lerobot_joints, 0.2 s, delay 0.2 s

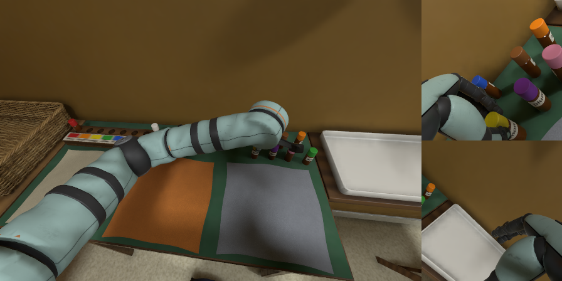R joints -5 96 53 125 -120 101 -172, 423 -369 257, 0 0 -100, 100 0 0, 81, tips 13 -10 103, 18 89 104, 3 90 105. L joints 81 22 -54 97 73 -121 114, 556 -41 62, 0 0 -100, -100 4 0, 15, tips 12 -24 104, 17 -51 106, 3 -52 105. Torso joints 143. Base. Head 12 34. Camera 216 16 468, 63 17 -76, 19 -98 -5
{"right_j1.pos": -4.6, "right_j2.pos": 96.4, "right_j3.pos": 52.9, "right_j4.pos": 124.9, "right_j5.pos": -119.9, "right_j6.pos": 101.4, "right_j7.pos": -172.2, "right_grip.pos": 100, "right_thumb_x.pos": 12.6, "right_thumb_y.pos": -10.3, "right_thumb_z.pos": 103.3, "right_index_x.pos": 17.8, "right_index_y.pos": 89.0, "right_index_z.pos": 104.3, "right_middle_x.pos": 3.4, "right_middle_y.pos": 89.6, "right_middle_z.pos": 105.3, "left_j1.pos": 80.5, "left_j2.pos": 22.2, "left_j3.pos": -54.2, "left_j4.pos": 97.0, "left_j5.pos": 72.7, "left_j6.pos": -120.7, "left_j7.pos": 113.5, "left_grip.pos": 18, "left_thumb_x.pos": 12.5, "left_thumb_y.pos": -24.2, "left_thumb_z.pos": 104.5, "left_index_x.pos": 17.4, "left_index_y.pos": -50.7, "left_index_z.pos": 105.8, "left_middle_x.pos": 3.1, "left_middle_y.pos": -52.3, "left_middle_z.pos": 104.8, "t1.pos": 143.4, "forward.pos": 0.0, "left.pos": 0.0, "turn_left.pos": 0.0, "pan.pos": 11.6, "tilt.pos": 34.3}

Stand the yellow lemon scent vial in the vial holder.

{"right_j1.pos": -4.6, "right_j2.pos": 96.4, "right_j3.pos": 52.9, "right_j4.pos": 124.9, "right_j5.pos": -119.9, "right_j6.pos": 101.4, "right_j7.pos": -172.2, "right_grip.pos": 100, "right_thumb_x.pos": 12.6, "right_thumb_y.pos": -10.3, "right_thumb_z.pos": 103.3, "right_index_x.pos": 17.8, "right_index_y.pos": 89.0, "right_index_z.pos": 104.3, "right_middle_x.pos": 3.4, "right_middle_y.pos": 89.6, "right_middle_z.pos": 105.3, "left_j1.pos": 85.8, "left_j2.pos": 23.6, "left_j3.pos": -50.7, "left_j4.pos": 98.1, "left_j5.pos": 82.4, "left_j6.pos": -127.8, "left_j7.pos": 116.8, "left_grip.pos": 0, "left_thumb_x.pos": 14.4, "left_thumb_y.pos": -38.6, "left_thumb_z.pos": 100.5, "left_index_x.pos": 17.5, "left_index_y.pos": -39.7, "left_index_z.pos": 101.7, "left_middle_x.pos": 3.6, "left_middle_y.pos": -48.8, "left_middle_z.pos": 104.0, "t1.pos": 143.4, "forward.pos": 0.3, "left.pos": 0.0, "turn_left.pos": 0.0, "pan.pos": 11.6, "tilt.pos": 34.3}
